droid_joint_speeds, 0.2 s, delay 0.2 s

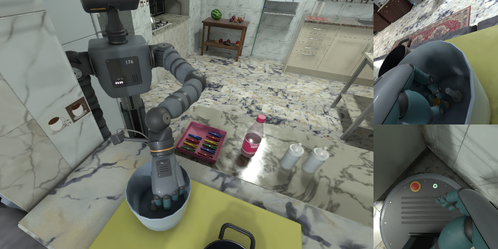R joints -13 4 -21 32 66 -17 -5, 75 -62 482, -42 62 -66, 68 -26 -68, 96, tips 15 -12 123, 21 106 124, 4 106 125, -13 107 122, -28 104 102. L joints 87 12 -81 62 56 -67 43, 621 14 1019, 5 1 -100, -99 16 -4, 6, tips 16 -34 125, 24 -54 125, 7 -56 125, -10 -42 58, -21 -41 52. Torso joints 753. Camera 838 -12 1487, -69 28 -67, 36 93 2

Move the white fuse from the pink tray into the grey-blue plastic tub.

[0.00, 0.00, 0.00, 0.00, 0.00, 0.00, 0.00, 0.00, 0.000, 0.000, 0.000, 0.000, 0.000, 0.000, 0.000, 0.000, 0.000, 0.000, 0.000, 0.000, 0.000, 0.000, 0.000, 0.00, 0.00, 0.00, 0.00, 0.00, 0.00, 0.00, 0.90, 0.000, 0.008, 0.002, 0.001, -0.008, 0.002, 0.000, -0.008, 0.002, 0.000, 0.000, 0.000, 0.000, 0.000, 0.000, 0.000]
